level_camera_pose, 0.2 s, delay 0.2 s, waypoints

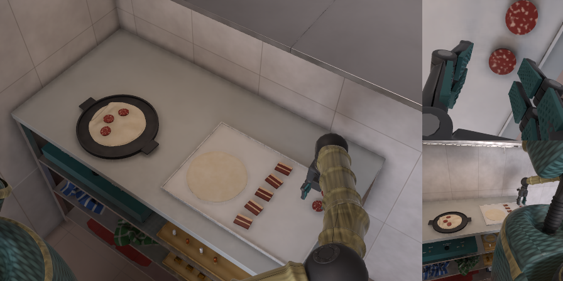R 305 1278 798, -1 100 0, 84 1 -54, 55. Camera 1340, -1 78 62, 100 1 0
R576819449499600500584501446055

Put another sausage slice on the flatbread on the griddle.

R579824448500600499584500446055
